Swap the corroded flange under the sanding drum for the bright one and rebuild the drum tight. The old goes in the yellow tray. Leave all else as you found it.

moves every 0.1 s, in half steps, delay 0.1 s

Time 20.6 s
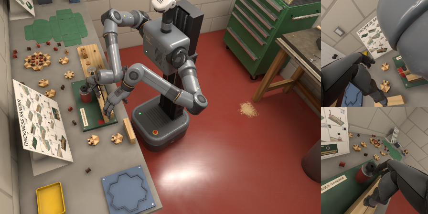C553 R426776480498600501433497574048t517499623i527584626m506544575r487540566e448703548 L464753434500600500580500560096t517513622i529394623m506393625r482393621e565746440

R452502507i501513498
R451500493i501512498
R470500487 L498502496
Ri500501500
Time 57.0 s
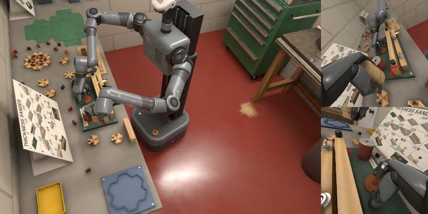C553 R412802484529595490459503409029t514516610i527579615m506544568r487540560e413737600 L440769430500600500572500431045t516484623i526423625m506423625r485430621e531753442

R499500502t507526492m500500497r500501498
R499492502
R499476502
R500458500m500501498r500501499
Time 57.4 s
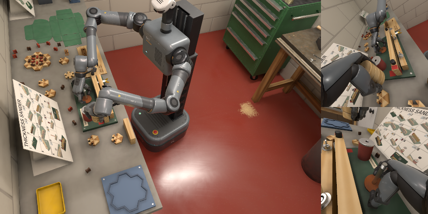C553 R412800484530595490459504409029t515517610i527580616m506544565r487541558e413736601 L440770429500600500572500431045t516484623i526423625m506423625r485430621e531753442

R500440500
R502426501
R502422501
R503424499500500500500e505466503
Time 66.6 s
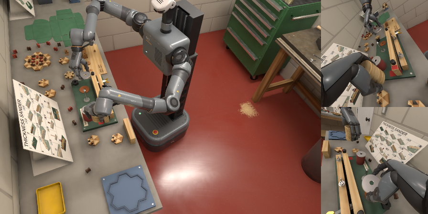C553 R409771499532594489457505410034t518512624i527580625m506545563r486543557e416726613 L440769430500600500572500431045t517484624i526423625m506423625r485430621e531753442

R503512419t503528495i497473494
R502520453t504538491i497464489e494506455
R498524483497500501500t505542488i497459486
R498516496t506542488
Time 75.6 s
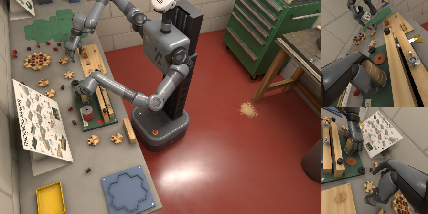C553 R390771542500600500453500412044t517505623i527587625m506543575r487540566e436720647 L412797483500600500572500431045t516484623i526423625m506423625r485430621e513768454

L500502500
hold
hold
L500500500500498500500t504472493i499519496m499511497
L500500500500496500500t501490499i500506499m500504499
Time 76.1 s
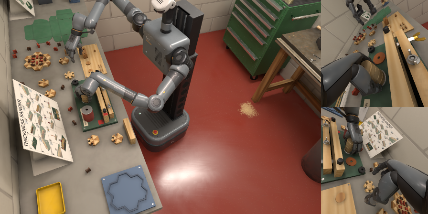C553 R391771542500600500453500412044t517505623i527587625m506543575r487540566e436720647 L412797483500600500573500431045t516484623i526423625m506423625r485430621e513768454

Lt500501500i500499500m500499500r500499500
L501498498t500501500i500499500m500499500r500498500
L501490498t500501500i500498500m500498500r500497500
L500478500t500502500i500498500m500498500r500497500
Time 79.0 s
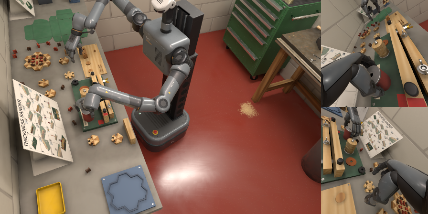C553 R391771542500600500453500412044t517505623i527587625m506543575r487540566e436720647 L421789451500600500572500431059t517492624i527416625m506416625r484417621e520762448

Lt500492499i500503499m500502499r500503500
Lt500490500i500506500
Lt500502500i500499500m500502500
Lt500499500i500501500m500501500r500502500
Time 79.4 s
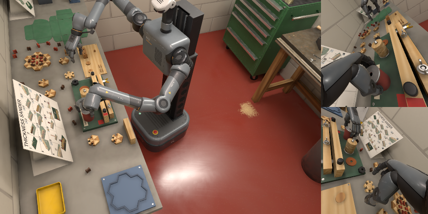C553 R391771542500600500453500412044t517505623i527587625m506543575r487540566e436720647 L421789451500600500572500431056t517488624i527417625m506416624r484420621e520762448

L500498500t501494499i500503499m500502500
L500494500t501489499i500506500
L500486500m500503500
L500470500i500506500m500504500r500502500
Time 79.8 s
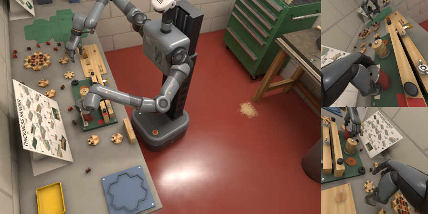C553 R391771542500600500453500412044t517505623i527587625m506543575r487540566e436720647 L421787451500600500572500431054t517487623i527417625m506416625r485421621e520762448

L500458500e496476495
L502450501
L500442500t500491499
L499430502
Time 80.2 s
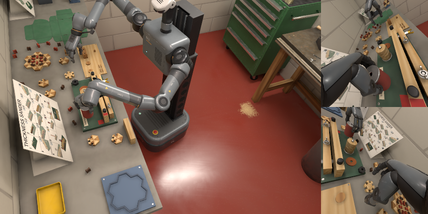C553 R391771542500600500453500412044t517505623i527587625m506543575r487540566e436720647 L421777451500600500573500431053t517487624i527418625m506416625r485423621e519756447

L499422506
L492428530
L485444558
L479464580
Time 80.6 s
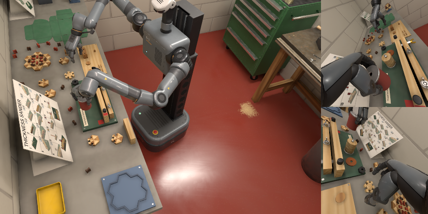C553 R391771542500600500453500412044t517505623i527587625m506543575r487540566e436720647 L419762457500600500573500431053t516487623i527418625m506416625r485423621e514750448

R500500500 L476480590
L475488592
L477494588e474496517
L483514569e484504512
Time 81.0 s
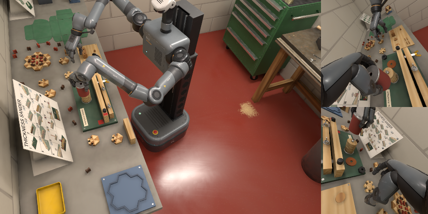C553 R391771542500600500453500412044t517505623i527587625m506543575r487540566e436720647 L413759476500600500573500431053t516487623i527418625m506416625r485423621e509749452

L489534547
L495536520
L499526506
L502514501
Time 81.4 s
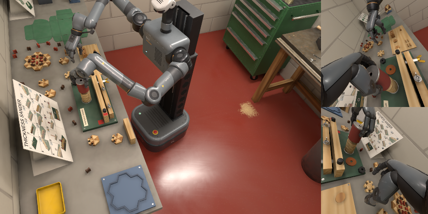C553 R391771542500600500453500412044t517505623i527587625m506543575r487540566e436720647 L411766483500600500573500431053t516487623i527418625m506416625r485423621e508753453

hold
hold
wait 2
L503504499
L504508500501500498500
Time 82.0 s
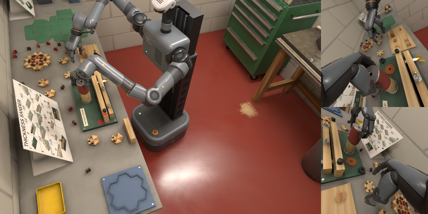C553 R391771542500600500453500412044t517505623i527587625m506543575r487540566e436720647 L412766483500600500573500431053t516487623i527418625m506416625r485423621e508753453

L502508501t502491500m500504499
L502508501
L500510500
L500508500
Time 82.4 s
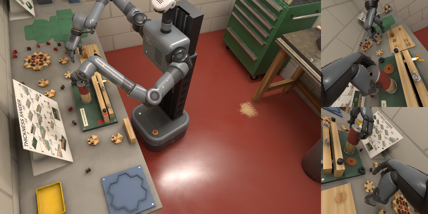C553 R391771542500600500453500412044t517505623i527587625m506543575r487540566e436720647 L412769483501600500573500431053t517487624i527418625m506417625r485423621e509754453

hold
hold
hold
L502508501
L502518501
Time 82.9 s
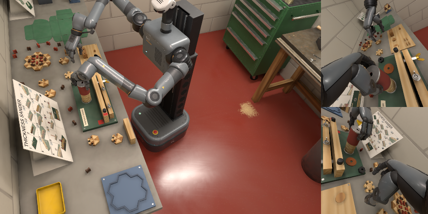C553 R391771542500600500453500412044t517505623i527587625m506543575r487540566e436720647 L412769483501600500573500431053t517487624i527418625m506417625r485423621e509755453

L500532500
L500544500
L500548500
L500542500
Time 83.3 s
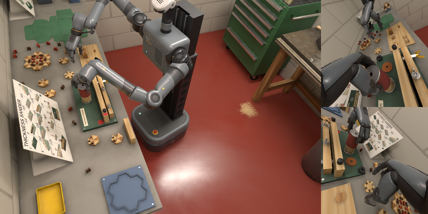C553 R391771542500600500453500412044t517505623i527587625m506543575r487540566e436720647 L412778483501600500572500431053t517487624i527418625m506417625r485423621e511759453

L500534500
L500528500
L502524501t500491499
L502518501
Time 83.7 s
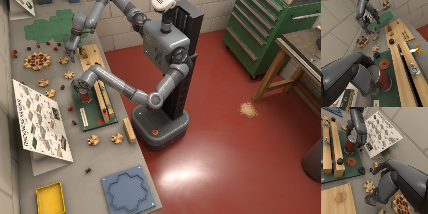C553 R391771542500600500453500412044t517505623i527587625m506543575r487540566e436720647 L412785483501600500572500431053t517487624i527418625m506417625r485423621e512763453

L500508500
hold
hold
R500500500500498500500t500501500i500499500 L500500500500498500500t500493500i500504500m500503500
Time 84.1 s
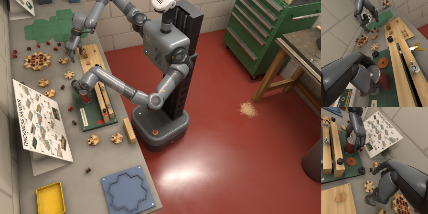C553 R391771542500600500453500412044t517505623i527587625m506543575r487540566e436720647 L412787483501600500572500431053t517487624i527418625m506417625r485423621e512763453

R500500500500496500500t500505500i499494500m500500499 L500500500500496500500t500498500i500501500m500501500
Rt500501500i500499500m500501500 Lt500501500i500499500m500499500r500499500
Lt500501500i500499500m500499500r500498500
Rm500500501 L501492498t500502500i500498500m500498500r500497500
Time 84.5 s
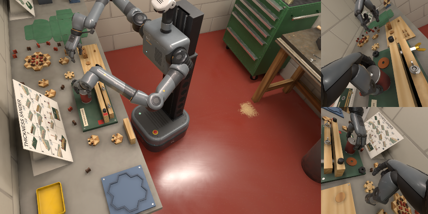C553 R391771542500600500455500411040t517507623i527584625m506544574r487540566e436720647 L412787483501600500574500432056t517489624i527417625m506416625r485423621e512763453

L501480498t500502500i500497500m500497500r500497500
L500462500t500507500i501494500m500494500r499493500
R501500498 L501448498t500510500i501491500m500491500r499486500
R499502486 L511438481i501494500m500495500
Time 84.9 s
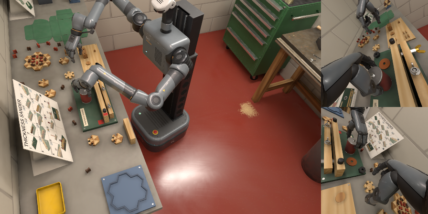C553 R391771542500600500455500411042t516506623i527586625m506544575r487540566e436720647 L412781483501600500574500432065t516493624i527412625m506411625r484417621e511760453

R496504467 L521438459
R492510438497496501500e459506455 L535460428r500498500e531478474
R489516411497492501500e448510435 L547486403e548486470
R487526398497490501500 L552498389500502500500
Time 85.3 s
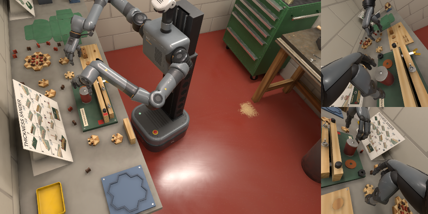C553 R389773532500600499457499410042t516506623i527586625m506544575r487540566e428722638 L418770472500600500574500432076t516500624i528408625m506407625r483407621e517756448

R489542403497490501500 L553500388
R492566438 L553498392
R496586475499498502500 L553496397
R500572496 L551496405500502500500
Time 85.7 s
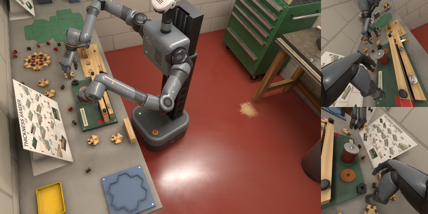C553 R388785515500600499462499408042t516506623i527586625m506544575r487540566e419728625 L430770447500600500573500432076t516500624i528408625m506407625r483407621e527755443

R500546500 L544496412
R500522500 L533498436
L519500460
L508500482
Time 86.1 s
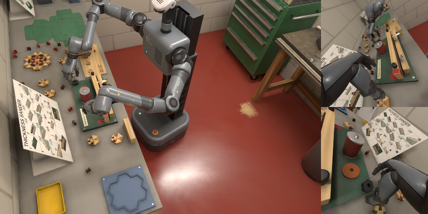C553 R388793515500600498462498407042t516506623i527586625m506544575r487540566e419731625 L439770431500600501572501431076t516500624i528408625m506407625r483407621e531753442

L503498495
hold
hold
hold
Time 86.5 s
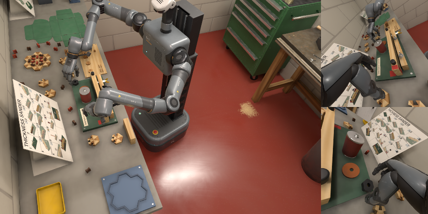C553 R388793515499600498462498407042t516506623i527586625m506544575r487540566e419731625 L440770429500600500572500431076t516500624i528408625m506407625r483407621e531753442

R502512501t500505500i499494500
R503524502t500511500i499489500
R503528502t500511500i499488500
R503526502t500510500i499488500
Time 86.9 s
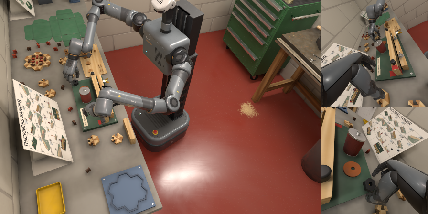C553 R388797515500600498462498407028t516515623i526576625m506544575r487540566e419733625 L440770429500600500572500431076t516500624i528408625m506407625r483407621e531753442

R502516501t500507500i499488500
Rt500507500i499494500
Rt500497500i500498499
R502498501t502513497i499485495m500500498r500500499
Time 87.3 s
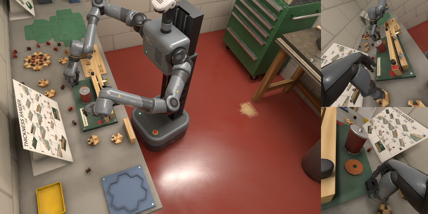C553 R388799515499600498462498407020t516519624i525569625m506544575r487540566e418733625 L440770429500600500572500431076t516500624i528408625m506407625r483407621e531753442

R500486500t503529492i497470488m500500497r500500497
R500466500499500502500t505541485i497463481m500500497e504482505
R500440500m500500497r500500497e508468507
R502418501t509542483i497462480m500500497r500500497
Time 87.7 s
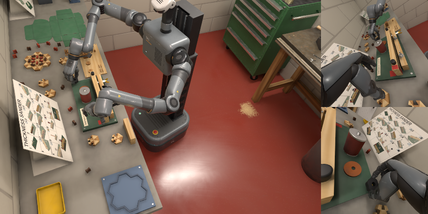C553 R388792515499600498462497408016t512521623i525565624m506544572r487540563e419730626 L439770429500600500572500431076t516500624i528408625m506407625r483407621e531753442

R502410501t511541484m500500497r500500497
R504410498501498498500m500500497r500500497
R514414480501486498500t512538485i497462480m500500497r500500497
R528424456500470500500t512536487i497464482m500500497
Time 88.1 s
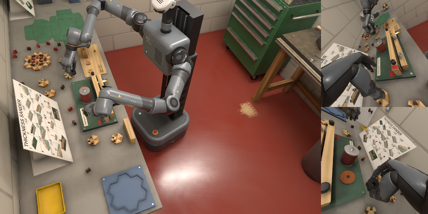C553 R390773514499600498466498406016t511522623i525566625m506544568r487540559e420724625 L440770430500600500572500431076t516500624i528408625m506407625r483407621e531753442

R542446432500454500500t512534488i497466483m500500497r500501498
R554466415500444500500t511533489i497467485m500500497
R558476409500438500500t510532489i497468485m500501498r500501499e477506408
R557480410500438500500t509532490i497468486m500501498r500501499e484504400
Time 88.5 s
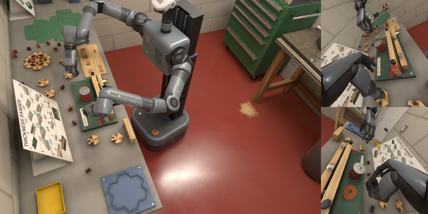C553 R400764497500600498505498400017t514522623i525566625m506544564r487541558e416724609 L440770429500600500573500431076t516500624i528408625m506407625r483407621e531753442

R552494422500444500500t508531490i497469486r500501499
R543512437499454502500t508530491r500501499
R523526465500474500500i498470487
R507528488t507529491
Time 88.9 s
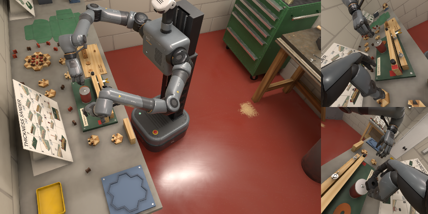C553 R410766483501600498538498408018t516521623i525566625m506545563r486542556e415727592 L440770429500600500573500431076t516500624i528408625m506407625r483407621e531753442

R500518500i498471488
Ri498470487
Rt507532490i498468486
R500500500
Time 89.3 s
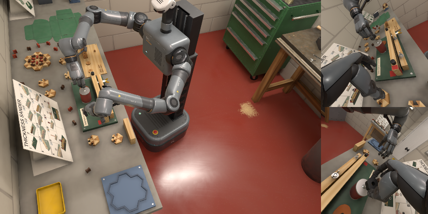C553 R410768483501600498538498407018t516521623i525566625m506545563r486543556e414729592 L440770429500600500572500431076t516500624i528408625m506407625r483407621e531753442

hold
hold
R504510500497500501500
R508522498
R506528497
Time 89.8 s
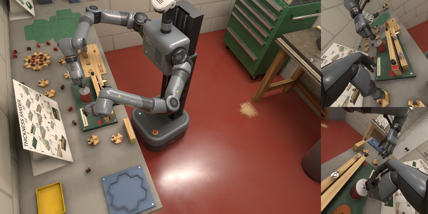C553 R410770483501600497538497408018t516521623i525566625m506545563r486543556e414730593 L440770429500600500572500431076t516500624i528408625m506407625r483407621e531753442

R506528497t507531490i498469486
R505526499
R503520499500506500500
R497510501500536500500e502478520
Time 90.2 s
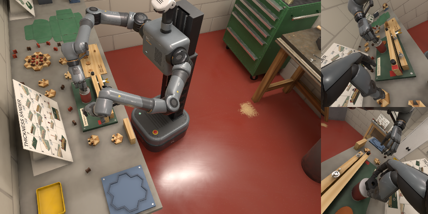C553 R411776483501600497537497407018t516521623i525566625m506545563r486543556e414732593 L440770429500600500572500431076t516500624i528408625m506407625r483407621e531753442

R496504502500568500500e504464533
R496506502500582500500t506533489i497468485
R495506504498586499500i497467485
R495506504498588499500t507534489e499506502
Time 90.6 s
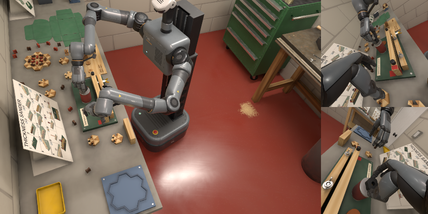C553 R411776483499600498490498401018t516521623i525566625m506545563r486543556e415725599 L440769430500600500573500431076t516500624i528408625m506407625r483407621e531753442

R495506504498596499500t507533489
R495506504498606499500
R497506505500612500500
R497506505500612500500t507532490i497468486e511490421
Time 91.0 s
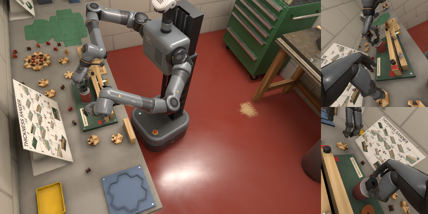C553 R411776484499600498425498434018t516521623i525566625m506545563r486543556e415726590 L440769430500600500573500431076t516500624i528408625m506407625r483407621e531753442

R499506506500612500500e522480406
R499506506502610501500
R499500506502576501500t507531490i497469486e522494434
R499496506502532501500t507530491i497470487
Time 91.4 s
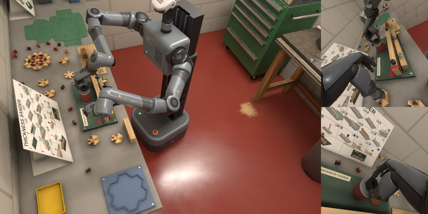C553 R411776484498600499400498506018t516521623i525566625m506545563r486543556e420724573 L440770429500600500573500431076t516500624i528408625m506407625r483407621e531753442

R497496505i498471487
Rt507529491
Ri498472488
Ri498471487
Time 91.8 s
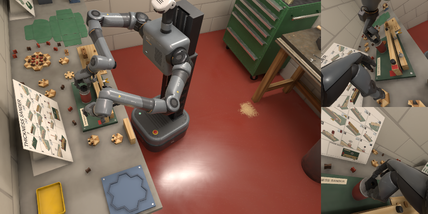C553 R411776485498600499401498513018t517520623i525566625m506545563r486543556e420723572 L440770429500600500573500431076t516500624i528408625m506407625r483407621e531753442

R498496503t505531491
R498494503
R498490503
hold
hold
R498490503
hold
hold
R501498503500500500500
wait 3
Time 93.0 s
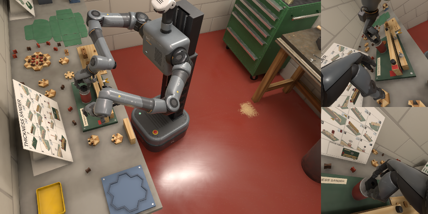C553 R411776485498600500401498513018t517521623i525566625m506545563r486543556e420723572 L440770429500600500572500431076t516500624i528408625m506407625r483407621e531753442

R501498503
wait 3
R498494503500498500500t504525493i498476491
R498490503499498502500t501510498i499491497
R498490503499498502500t500499500i500501500
R498492503499492502500t500499500i500501500
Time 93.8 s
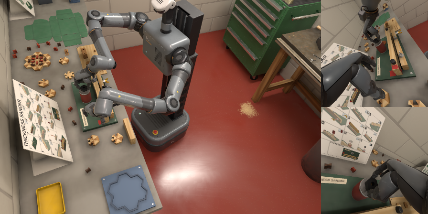C553 R411776485498600500401498512021t517519624i525567625m506545563r486543556e420723572 L440770429500600500572500431076t516500624i528408625m506407625r483407621e531753442

R501498503499464502500t500499500i500502500
R503508502500430500500t500499500i500502500
R502510501500412500500t500496500i501505500m500500501r500500501e480502579
R500504500500408500500t500493500i501511500m500499505r500499505
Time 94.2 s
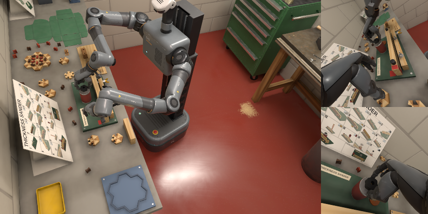C553 R411776485498600499405497468025t517516624i526572625m506545563r486543556e417724584 L439770430500600500572500431076t516500624i528408625m506407625r483407621e531753442

R501500498500408500500t500489500i502516499m500498507r500497506
R499500497500406500500t500487500i502519499m500499508r500498507
R497500498500406500500t500488500m500500506r500499505e496506558
R497500498498408499500i501506500m500501504r500500504
